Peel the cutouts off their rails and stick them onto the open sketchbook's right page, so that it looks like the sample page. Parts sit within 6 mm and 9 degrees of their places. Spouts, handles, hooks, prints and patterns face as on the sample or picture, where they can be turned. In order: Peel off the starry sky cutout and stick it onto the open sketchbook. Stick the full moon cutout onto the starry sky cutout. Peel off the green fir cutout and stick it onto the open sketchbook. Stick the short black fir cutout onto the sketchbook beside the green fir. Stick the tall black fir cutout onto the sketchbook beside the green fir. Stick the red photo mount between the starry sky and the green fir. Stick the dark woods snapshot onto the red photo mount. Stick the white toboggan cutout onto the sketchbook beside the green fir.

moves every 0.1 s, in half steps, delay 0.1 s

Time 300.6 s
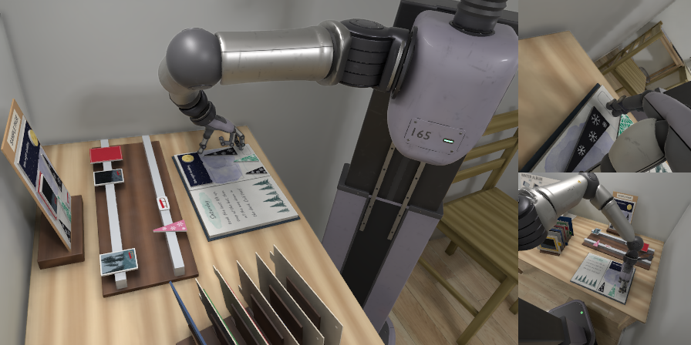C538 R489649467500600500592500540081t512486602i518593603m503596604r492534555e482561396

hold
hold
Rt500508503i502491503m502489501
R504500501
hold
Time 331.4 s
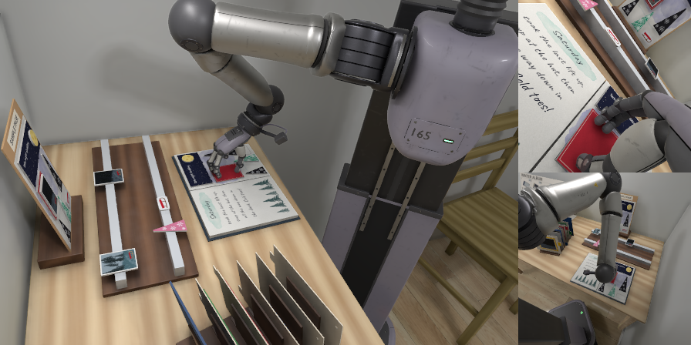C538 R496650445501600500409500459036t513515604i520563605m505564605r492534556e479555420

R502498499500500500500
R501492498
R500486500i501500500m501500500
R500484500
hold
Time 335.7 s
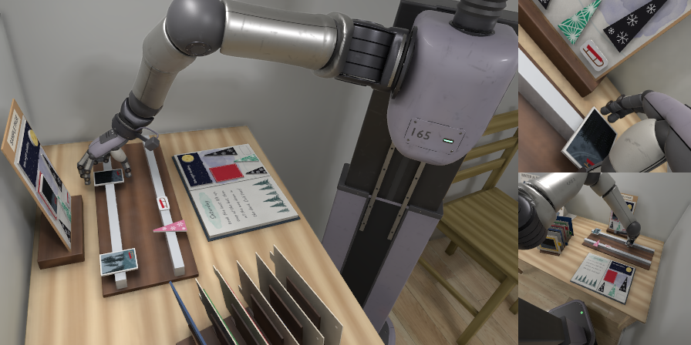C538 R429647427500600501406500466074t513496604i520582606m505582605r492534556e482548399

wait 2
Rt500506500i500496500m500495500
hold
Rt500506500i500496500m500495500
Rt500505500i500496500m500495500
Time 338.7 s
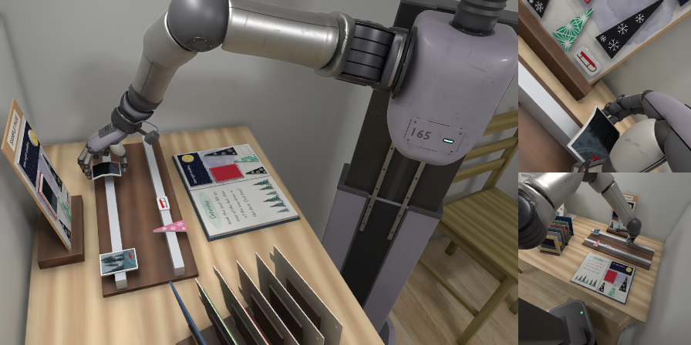C538 R429643427500600501406500466055t512507604i520575606m505574605r492534552e483546398

hold
R501498498
Rm500498500
Rt501502500
hold
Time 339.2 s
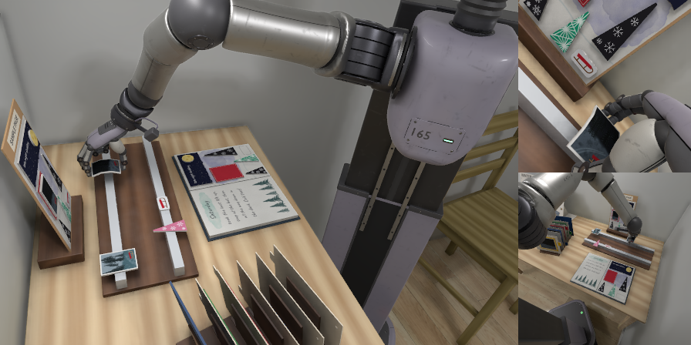C538 R429642427500600501406500466056t512506604i520575606m505574605r492534552e483545397

hold
Rt500502500
R506496502
R519490505
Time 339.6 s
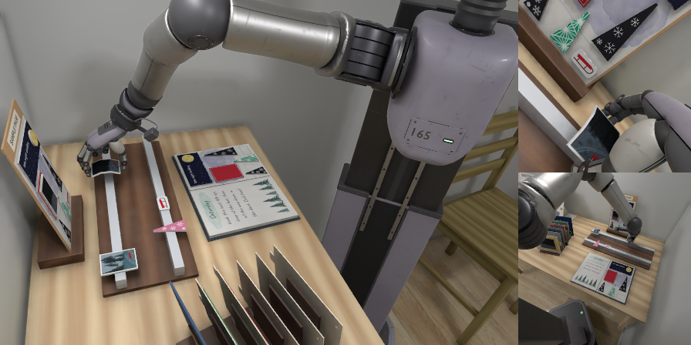C538 R429642427500600501406500466055t513507604i520575606m505573605r492534552e483545397

R541482511
R573484520500498500500t499502500
R604488530
R624494538500496500500
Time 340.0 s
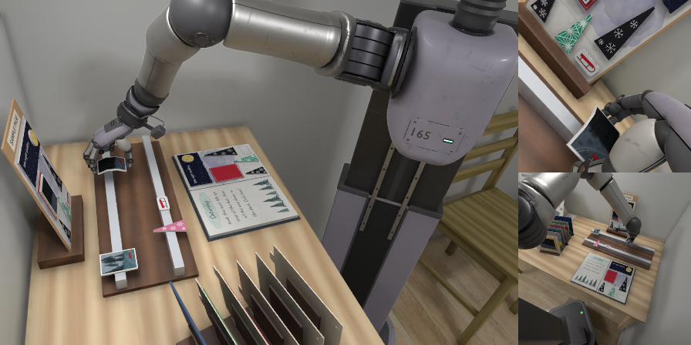C538 R434640428500600501406500466055t513507604i520575606m505573605r492534552e484543396

R634496540t500502500
R636498541
R638498541500496500500
R638498541
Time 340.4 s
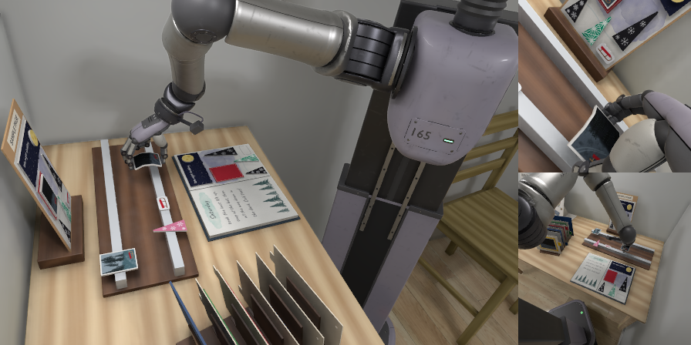C538 R453639434499600501407500464054t512507604i520575606m505573605r492534552e484542396

R638498541
R638498541500496500500m500498499
R636500541
R628512539
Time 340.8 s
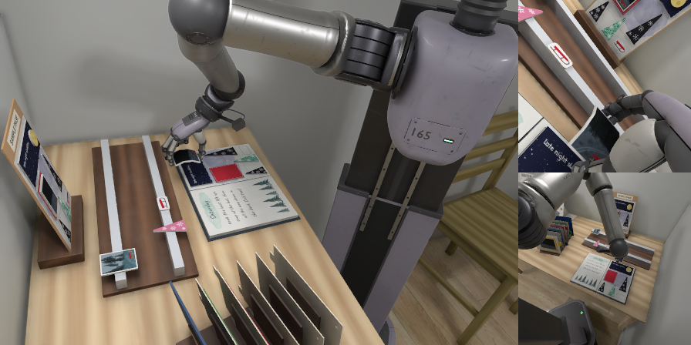C538 R474639441499600501407499463054t512507604i520575606m505573605r492534552e482545401

R613526533500498500500i500498500m500499500
R583536524i500497500
R550538514
R523528506501498498500m500499501
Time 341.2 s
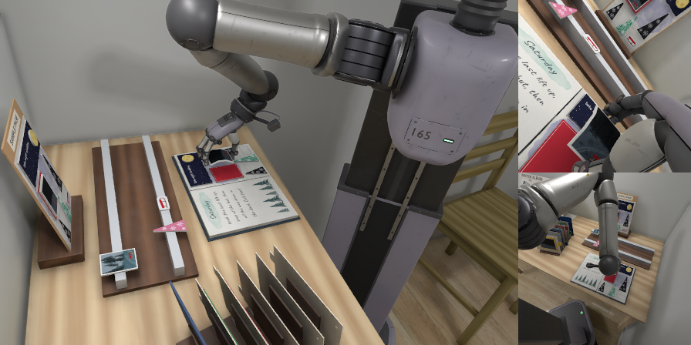C538 R492642446499600501408499461053t512507604i520574606m505573604r492534552e479552413

hold
Rm500500501
Rm500501500
hold
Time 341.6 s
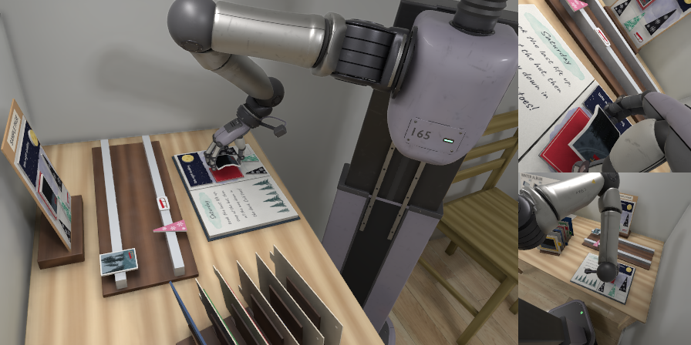C538 R494646447500600501408500461053t512508604i520573605m505573605r492534552e479554418

hold
Rt500502501i500498500
R502502499
R503506497
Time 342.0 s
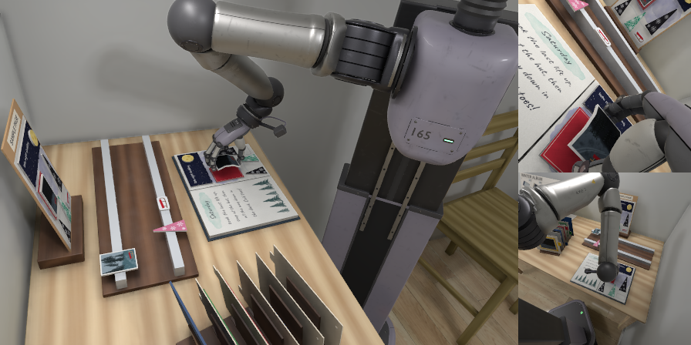C538 R494646447500600501408500460053t512508605i520573605m505573605r492534552e479554418

R503512497498500499500
R502516499
R502518499t501498500i500499500m500499500r500500504
R502514499t501502500i500497500m500497500r500500502
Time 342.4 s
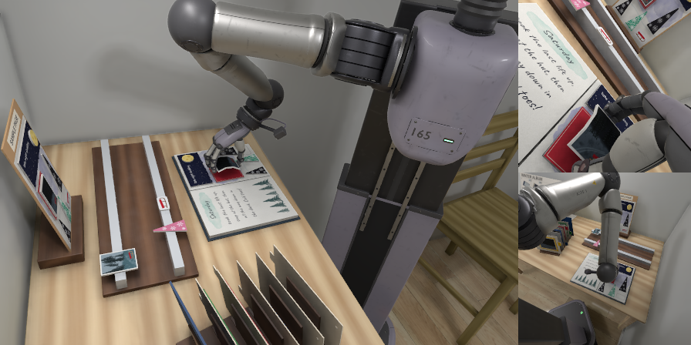C538 R495648447500600500408500460053t512508605i520573605m505573605r492534552e479555419

R502510499i500498500r500501500
Rr500500498
Rr500500498
Rt499501499i500498500r500500498
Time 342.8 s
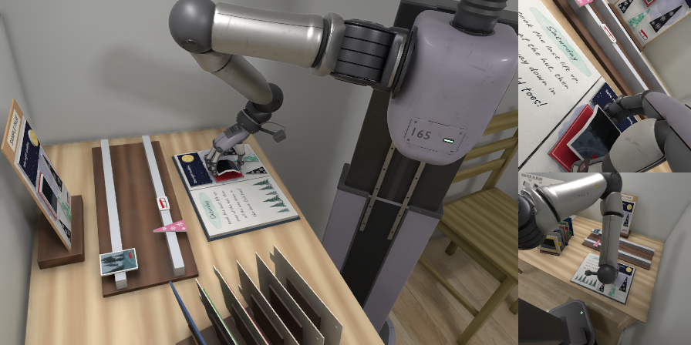C538 R495650447500600500408500460051t513508605i520572605m505571605r492534553e479556421

Rt499500499
hold
Rt500501500m500499500r500500501
Rt500501500i500499500r500500501
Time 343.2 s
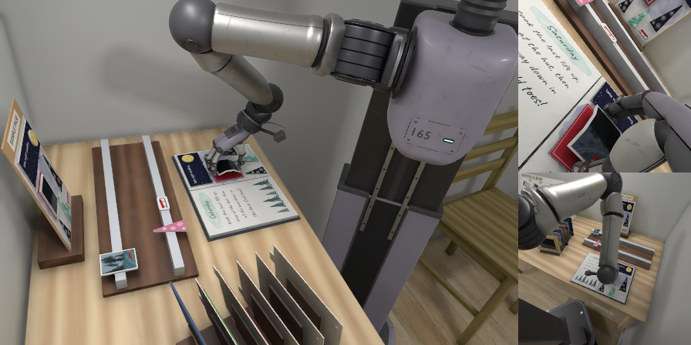C538 R495650447500600500408500460052t512507604i520571605m505571605r492534551e479556421

Ri500501500m500501500r500499500
Rt500499500i500502500m500502500r500500499
Rt500497500i500503500m500504500
Rt500496500i500504500m500504500
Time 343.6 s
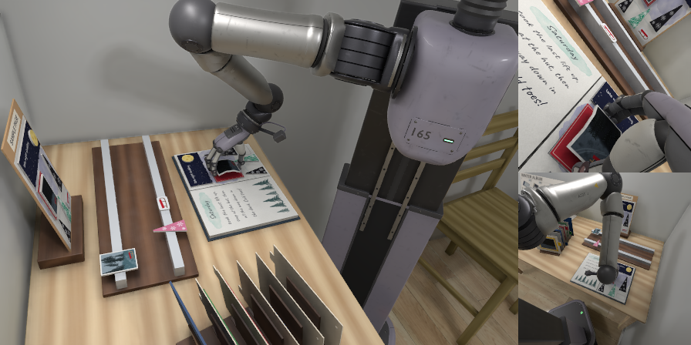C538 R495650447500600500408500460053t512506604i520573605m505571605r492534551e479556421

Rt500492500i500507500m500508500r500500501
Rt501493500i500507500r500500503
Rt501496500i500504500r500500504
hold
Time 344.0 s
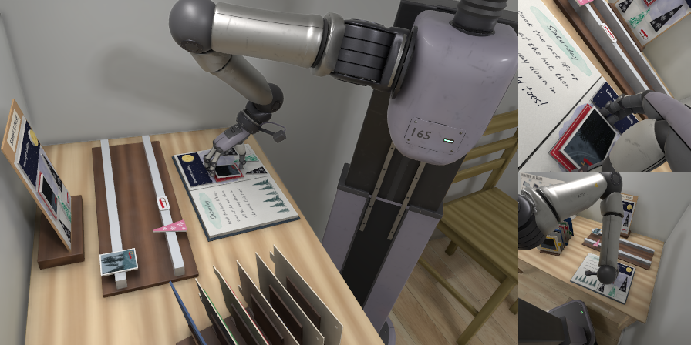C538 R495650447500600500408500460068t512499604i520580605m505579605r492534552e479556421

Ri500499500
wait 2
R501494498
R501490498
R501486498
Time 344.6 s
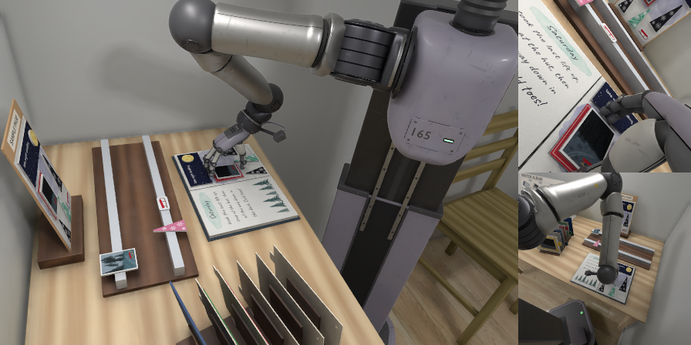C538 R495650447500600500408500460070t513498604i520580605m505580605r492534555e479556421

R502486499
R502488499
hold
hold
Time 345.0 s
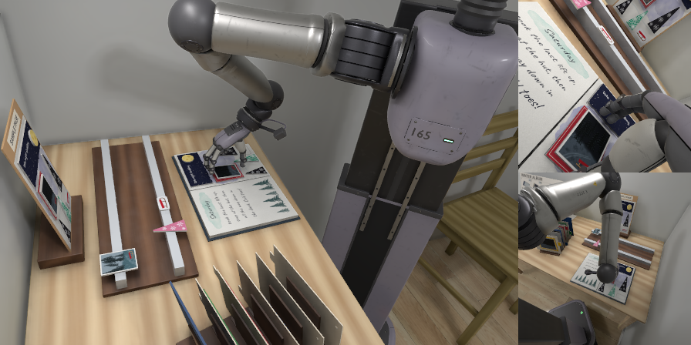C538 R495648447500600500408500461070t513498604i520580605m505580605r492534555e479555419

hold
hold
Rt500509500i500492500m500492500
Rt500512500i500488500m500488500
R501500498t500512500i500489500m500488500
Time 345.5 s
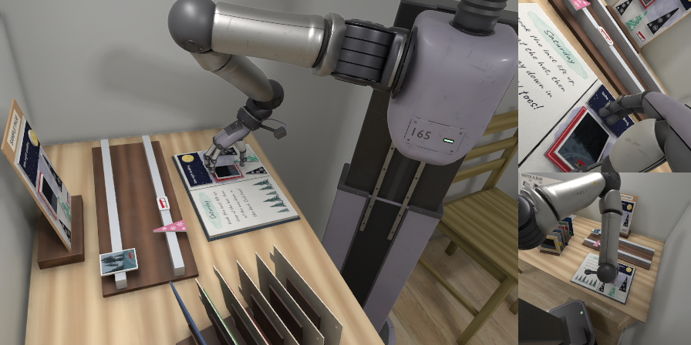C538 R495648447500600500408500460062t513502605i520576606m505576605r492534555e479555419

Rt500511500i500489500m500488500
Rt500511500i500488500m500488500
Rt500510500i500488500m500488500
Rt500510500i500491500m500489500
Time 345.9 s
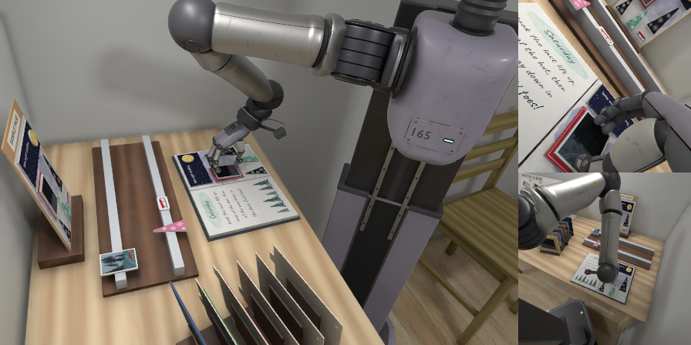C538 R495648447500600500408500460032t513516605i520561606m505561606r492534555e479555419

Rt500509500i500494500m500494500
Rt500502499i500497499m500498499
Rt501510497i499492498m500494497r500500499
Rt500501500i500499500m500499500r500500501
